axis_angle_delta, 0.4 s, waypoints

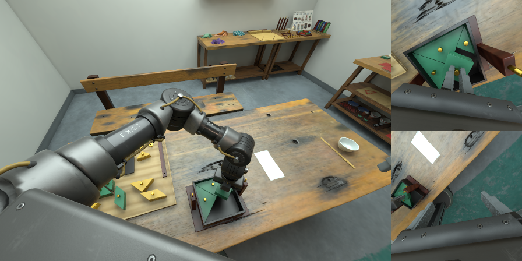R 433 -462 1209, 0 0 -100, 0 -100 0, 110. L 394 -37 897, 0 1 -100, -11 -99 0, 13. Base. Head 16 48. Camera 126 21 1548, 64 18 -74, 27 -96 0

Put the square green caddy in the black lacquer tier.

right position: 0.0 0.1 0.0
left position: 0.2 -1.6 -0.3; rotation: -0.77 -0.64 0.08 0.4; gripper: 0.0
base: 0.0 0.0 0.0
